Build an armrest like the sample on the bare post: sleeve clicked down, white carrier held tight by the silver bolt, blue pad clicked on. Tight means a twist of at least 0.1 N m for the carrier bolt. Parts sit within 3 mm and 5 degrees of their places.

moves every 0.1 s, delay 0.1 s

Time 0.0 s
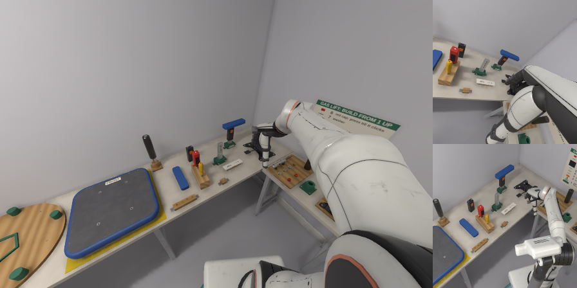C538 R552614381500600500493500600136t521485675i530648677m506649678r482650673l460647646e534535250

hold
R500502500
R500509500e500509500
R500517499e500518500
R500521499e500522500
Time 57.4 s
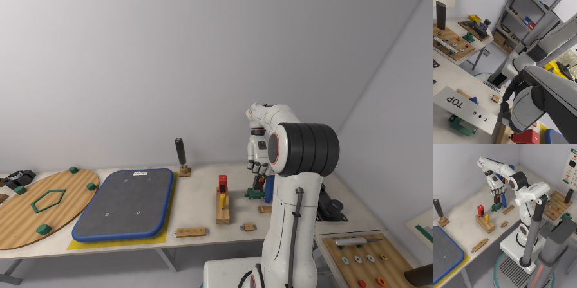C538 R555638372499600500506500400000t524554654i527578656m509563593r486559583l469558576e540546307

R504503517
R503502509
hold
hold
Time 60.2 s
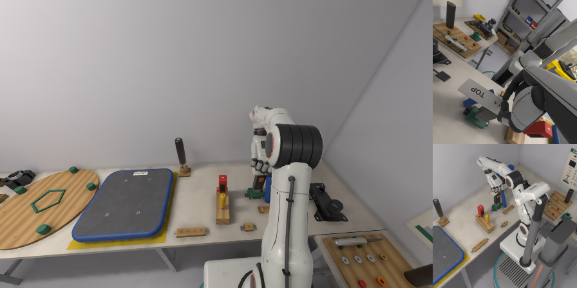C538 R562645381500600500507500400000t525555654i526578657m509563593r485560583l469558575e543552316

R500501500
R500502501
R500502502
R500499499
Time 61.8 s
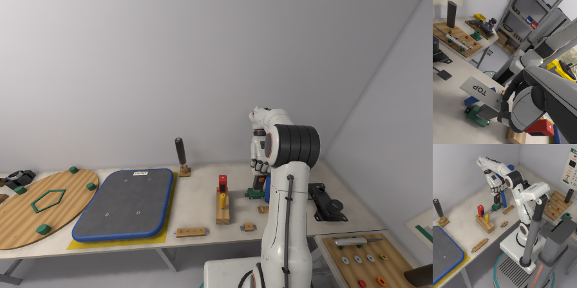C538 R562647382500600500507500400000t524554654i526578657m509562595r486559584l469558576e543553317

hold
hold
hold
hold
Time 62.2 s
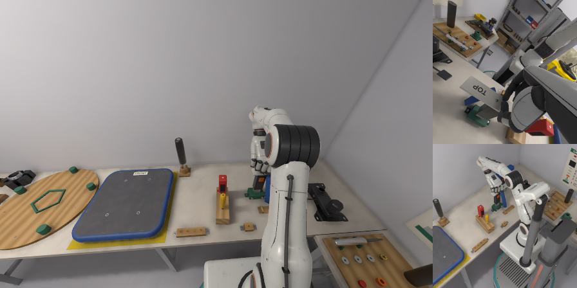C538 R562647382500600500507500400000t524554655i526578657m509562595r486559585l470558577e543553317

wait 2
R500500499
R499501500
R499502500
R500502500
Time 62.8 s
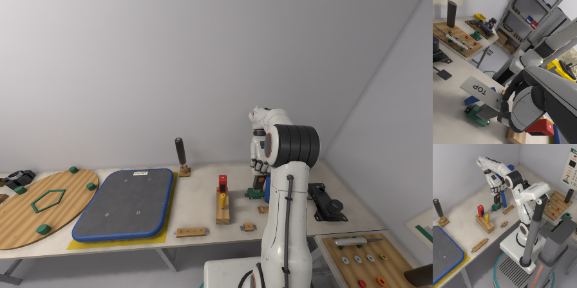C538 R561647382500600500506500400000t524554654i526578657m509562595r486559585l470558577e543554317

R500499499
hold
hold
hold
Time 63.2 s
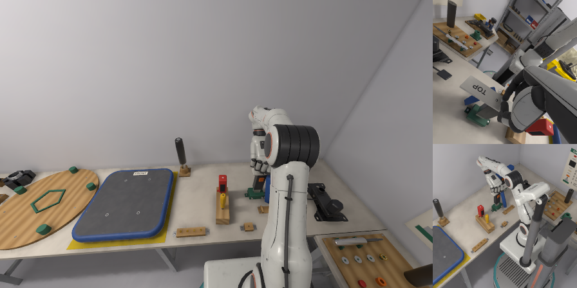C538 R561647382500600500507500400000t524554654i526578657m509563595r486559585l470558577e543554317

hold
hold
Ri500498499
R501500500t500501500i500499500
R501499500t500499500i500501500
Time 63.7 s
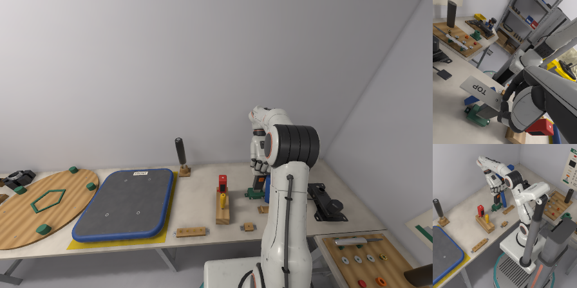C538 R561647382500600500507500400000t524554654i526578657m509563595r486559585l470558577e543554317

Rt500498500i500502500
R500498499t500497500i500503500
R500497499t500496500i499505500m500500501r500500501l500500501
R500496499t500493500i499508499m500499504r500500503l500499502
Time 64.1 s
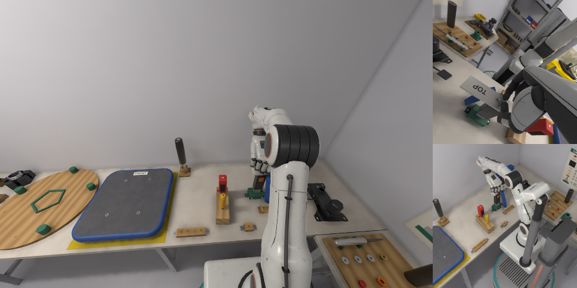C538 R561647383500600500507500400000t524552655i526580657m509563595r486559585l470558577e543554317

R500496499m500498505
R500495499m500498505r500500503l500500502
R500493499t500499500m500499504r500500503l500500502
R500491499m500500503r500500503l501500502
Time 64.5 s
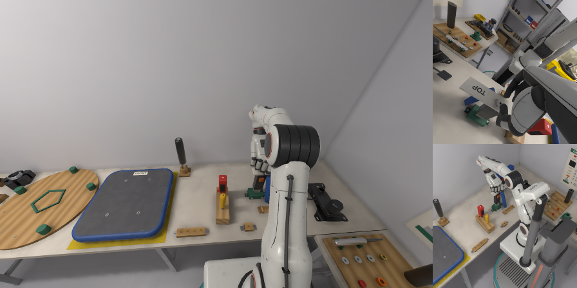C538 R561645383500600500507500400007t524546654i525587656m509560601r486559588l469557579e543553317

R500489499m500501503r500500503l501500502
R501483498500497499500r500500503l501500502
R501478498501493498500m499501502r500499502l500500502
R500480497503487497500
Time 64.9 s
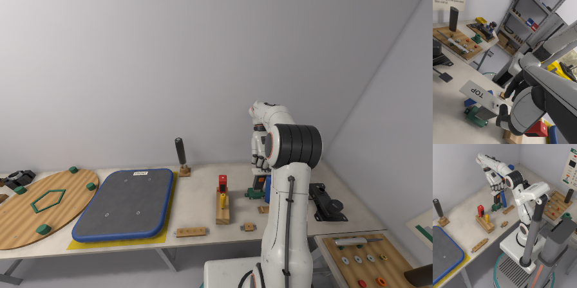C538 R562639382500600500510500400007t524546655i525588656m509561604r486559592l469557582e543552315

R501486495505481496500r500499501l500499502
R501492494506478495500l501499501
R501496494506477495500l501499501
R501501494505476495500
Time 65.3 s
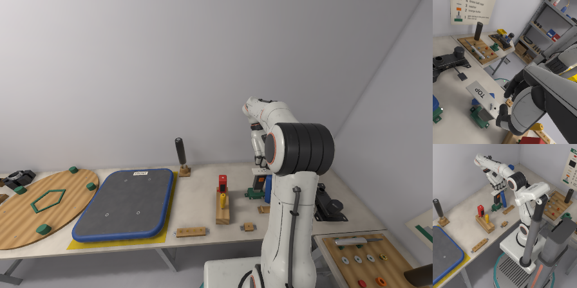C538 R562634381504600508534506406008t524546655i525588656m508561605r486557593l469556584e539546306

R501503494505476495500
R502505493506477495500
R502505493506476495500
R502506493506476495500
